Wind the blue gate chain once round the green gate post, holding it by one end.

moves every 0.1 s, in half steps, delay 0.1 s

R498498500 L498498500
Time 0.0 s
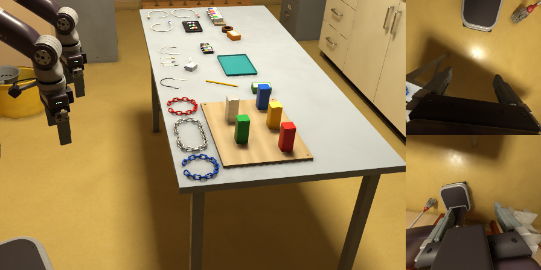C533 R408671511500600500551500414094e348580510 L400681592500600500449500586094e339591592

R498494500 L498494500
R498482502e500482500 L498482500e500482500
R498464502e500464500 L498464502e500464500
R498452500e498456500 L498452502e500456500
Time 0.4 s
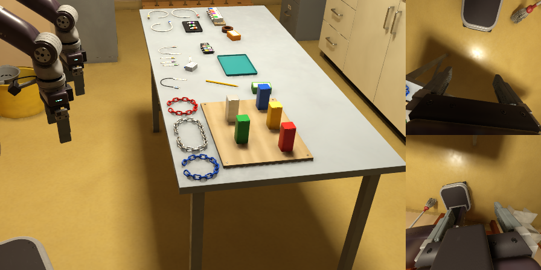C533 R408668511500600500551500414094e348579510 L400678592500600500449500586094e339590592

R498448500e496458499 L498448500e496456499
R496450501e496458499 L498450500e496458499
R496454501e498458500 L498454500e498458500
R498460500e502458500 L498460502e500460500
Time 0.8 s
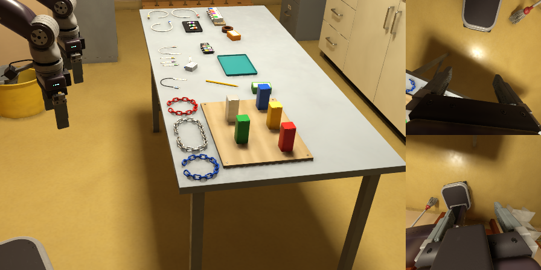C533 R408656511500600500551500414094e347568510 L400667592501600500449501586094e339578592

R500458500e502458500 L498458502e500458500
R498462502e502460500 L498462500e502460500
R496470501e506460501 L498472500e504464501
Le504480501
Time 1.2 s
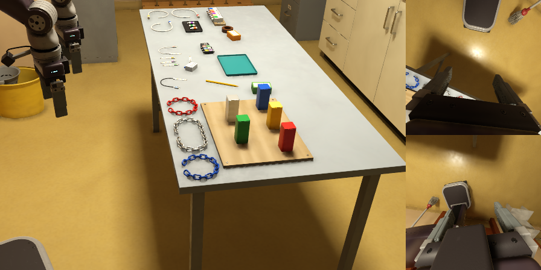C533 R408649511500600500551500414094e348558510 L400659592500600500449500586094e339569592

R498496500
hold
hold
hold
hold
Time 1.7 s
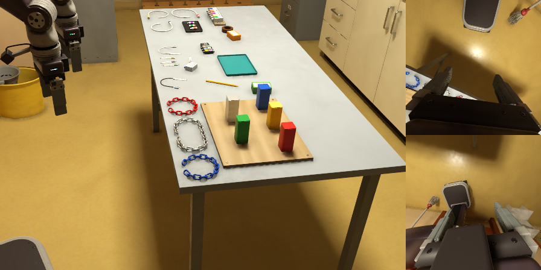C533 R408649511500600500551500414094e348558510 L400659592500600500449500586094e340569592

B503496500
B508488500
L500498498 B513480500
B518472500
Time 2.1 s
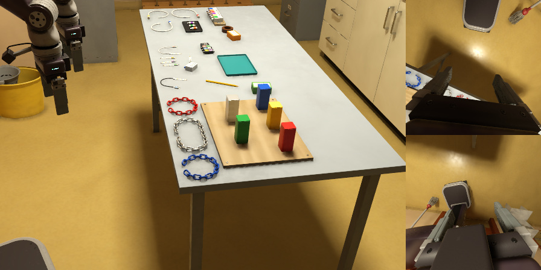C533 R412648509500600500551500414094e353558508 L404659590501600499449501586094e344569589

B523465500
B527459500
B531454500
B534448501
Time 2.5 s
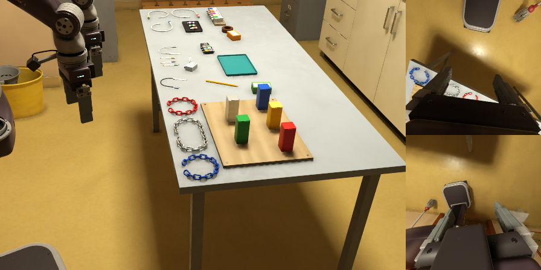C533 R431648500500600500551500414094e372558499 L423659580501600500449501586094e363569580

B536445501
B538443500
B538442500
B538442500
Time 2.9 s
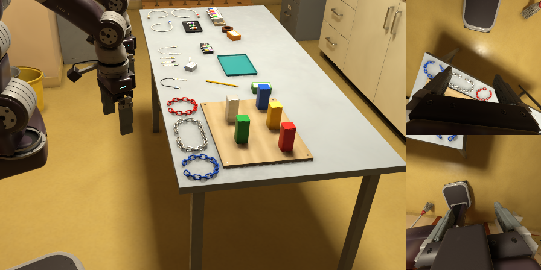C533 R458648487500600500551500414094e398558486 L450659568500600500449501586094e389569568

B536446500
B535448501
L495498503 B532452501
B528457500
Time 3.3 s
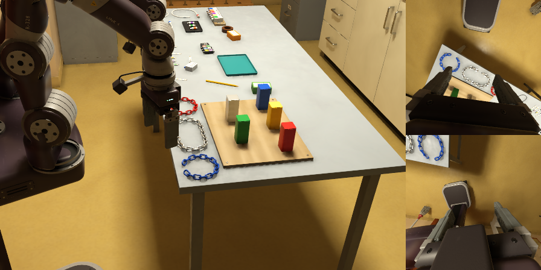C533 R482649476499600500551500414094e422558474 L475659556500600500448500586094e413569556

B524463500
B520470500
B514479500
B509487500
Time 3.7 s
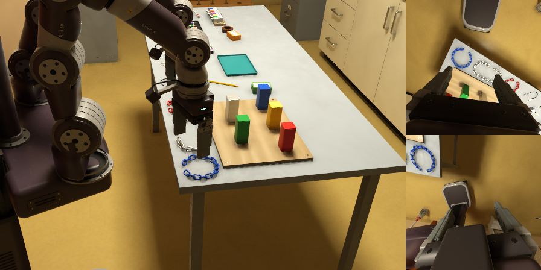C533 R496649469499600500551501414094e434558469 L488659549500600500449500586094e425569550

hold
hold
hold
hold
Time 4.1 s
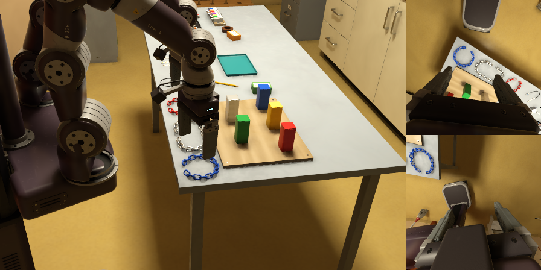C533 R497648469500600500551500414094e438558467 L490659549501600500448501586094e429569549

hold
hold
hold
hold
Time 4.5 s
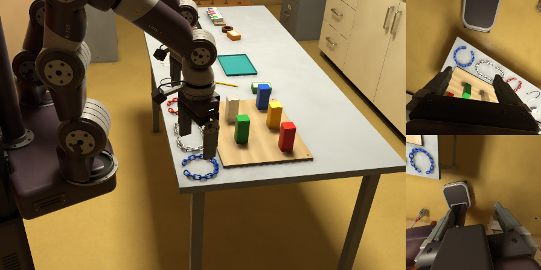C533 R498649468500600500551500414094e438558467 L490659549500600500449500586094e429569549

L494506497496490499500
L493516493494480501495
L493524493492474501500
L491528491490468500493
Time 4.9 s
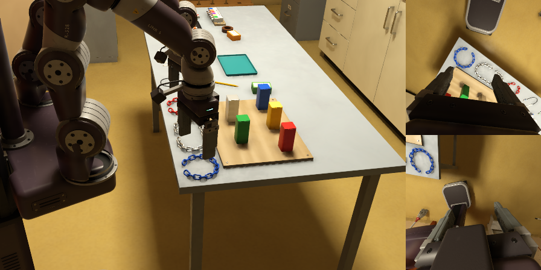C533 R498648468500600500551500414094e438558467 L489662547500600496438503579089e430570549

L491530491488464500500
L491530491488464500492
L493530491488464502500
L493530491488466502490
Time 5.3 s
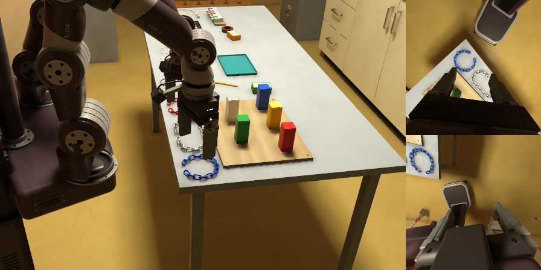C533 R498648468500600500551500414094e438558467 L488669545501599487419509558074e432571551

L495530491488466500500
L495532491488464500490
L495530491488464500500
L495530491488464500491
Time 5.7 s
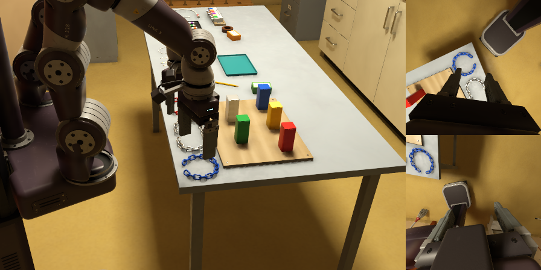C533 R498648468500600500551500414094e438558467 L488676543505598479407512534054e435573552

L497530491488464500500
L497532491488464500493
L499530494488466500500
L499530494488466500495
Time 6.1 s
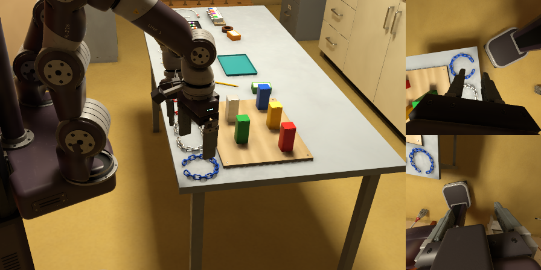C533 R498648468500600500551500414094e438558467 L488683542511595472401513507038e437576554

L499530494488464500500
L499530492488464500500
L501530492488464500500
L501530494488464500500
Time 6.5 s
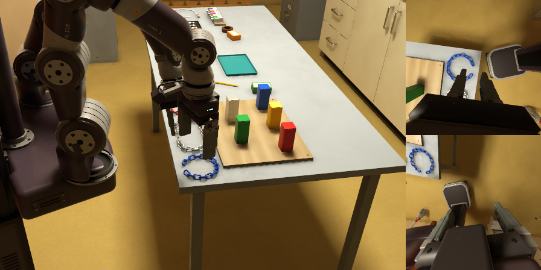C533 R498648468500600500551500414094e438558467 L488690540517593468402512482033e439579555

L501530494488466500500
L501530494488466500500
L503530494490464500500
L505530495490464500500
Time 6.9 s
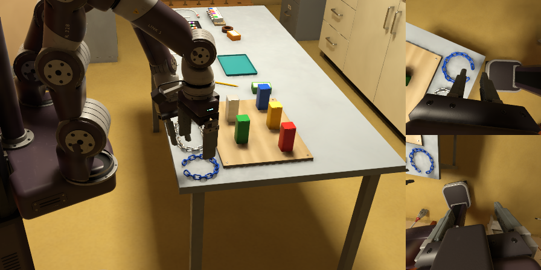C533 R498648468500600500551500414094e438558467 L489698539526590465412507453033e442585555

L505528493488464500500
L505528493488464500500
L505524495490470500500
L503516496492478501500
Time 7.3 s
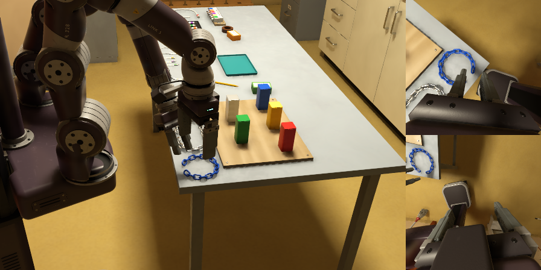C533 R498648468500600500551500414094e438558467 L491704537534587465427501432033e443591555

L500508498496488499500
hold
hold
hold
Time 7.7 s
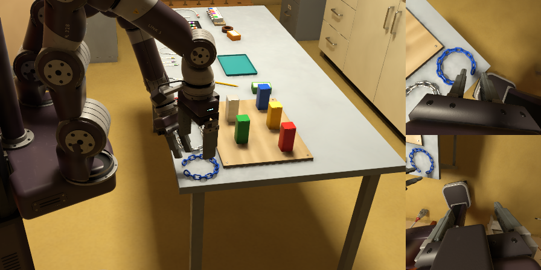C533 R498648468500600500551500414094e438558467 L491706537536587466431500428033e443592555

hold
hold
hold
L498496500
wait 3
L500512498
L505526495
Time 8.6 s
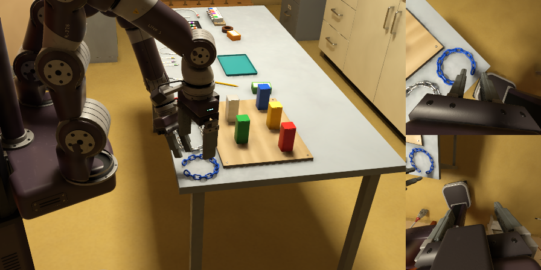C533 R498648468500600500551500414094e438558467 L491705537536587466431500428033e443593555

L508542489
L510550487498500500500
L510544489
L505532495
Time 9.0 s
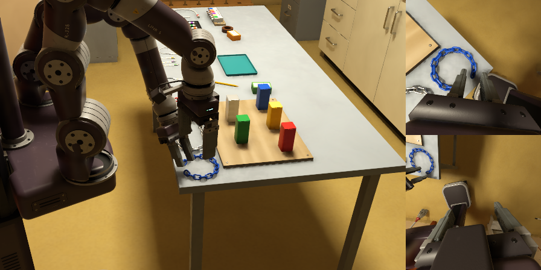C533 R498648468500600500551500414094e438558467 L493715535535587465430499428033e448602554

L503524496
L503520496
hold
L498502500
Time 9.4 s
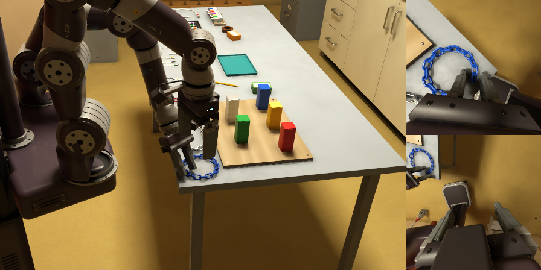C533 R498648468500600500551500414094e438558467 L494721534536587465430499428033e450606553

hold
L498498500500500498467
hold
hold
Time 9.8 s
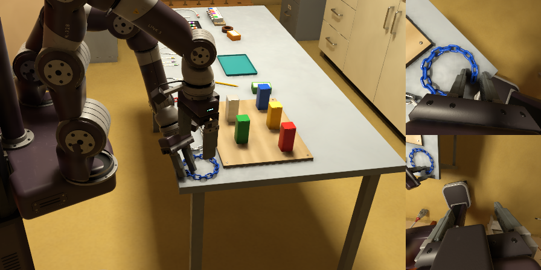C533 R498648468500600500551500414094e438558467 L494721534536586465430500428014e449606553

hold
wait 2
L497488504500496500500
L497472508500494500500
L498448512500494500500
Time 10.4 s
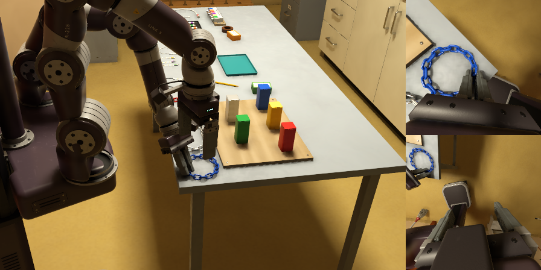C533 R498648468500600500551500414094e438558467 L494719534537586466432500427012e448604553

L497426516500494500500
L498406522498494500500
L498396524498494500500
L498394526498492500500
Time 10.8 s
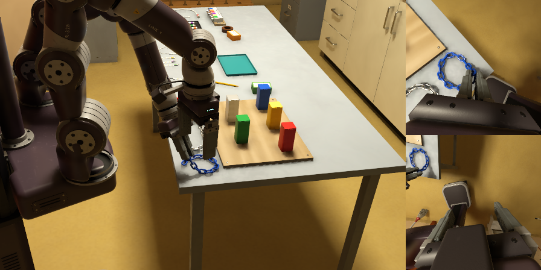C533 R498648468500600500551500414094e438558467 L494702538539586467435500424012e441588555

L498392526498492500500
L498392526498492500500
L498392526500490498500
L498390522500490498500
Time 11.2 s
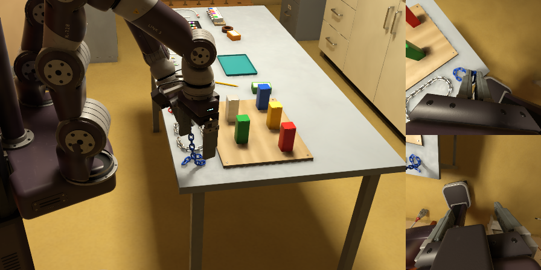C533 R498648468500600500551500414094e438558467 L494679544542585469441500419012e428571556

L499390518498490500500
L502390514498490500500
L506394513498490498500
L514410512498490498500
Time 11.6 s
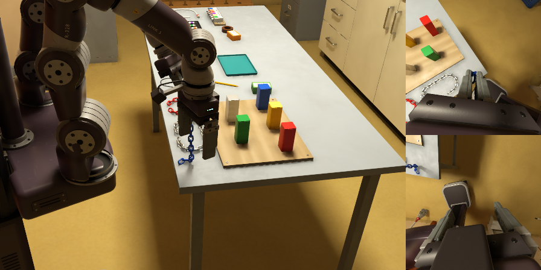C533 R498648468500600500551500414094e438558467 L494656547546584471447500415012e414562554

L522428514498488498500
L533456520498488498500
L541478523498490498500
L552490529501490496500
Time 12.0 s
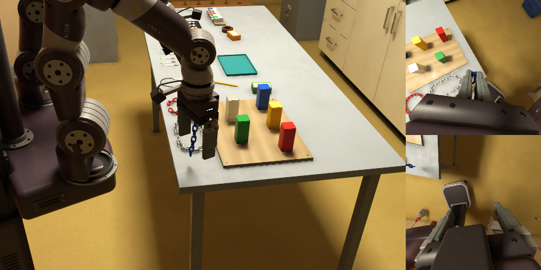C533 R498648468500600500551500414094e438558467 L500643551549583474454499411012e414561554

L559496534501488496500
L567498539499488496500
L572498542499490496500
L570496542500490498500
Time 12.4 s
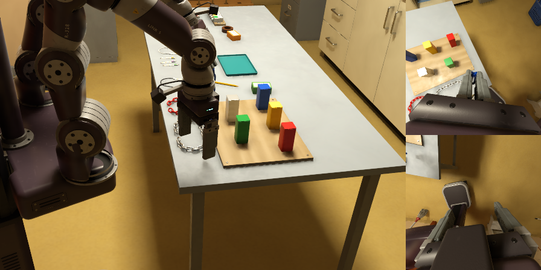C533 R498648468500600500551500414094e438558467 L512642557551583477461499408012e422565556

L565498539500490498500
L556500531501490496500
L546506526501490496500
L537512522500490498500
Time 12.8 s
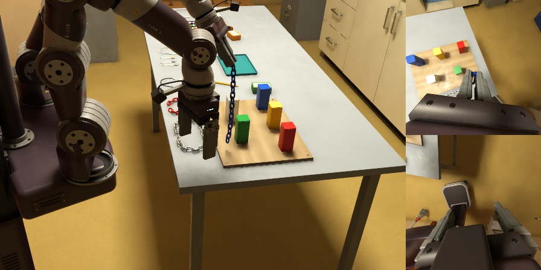C533 R498648468500600500551500414094e438558467 L527643566553582481468499405012e435573561

L528518517500492498500
L518518511502492498500
L509516506502492498500
L504508503500494498500
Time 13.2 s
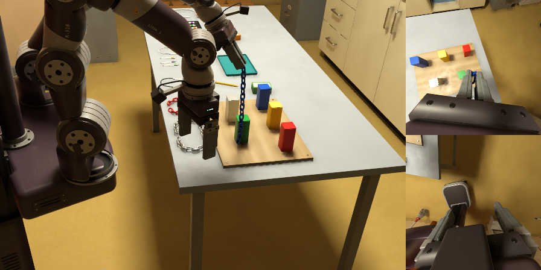C533 R498648468500600500551500414094e438558467 L533647569555582485474500403012e439576562

L498502500500496498500
L496498499500496500500
L496498499
hold
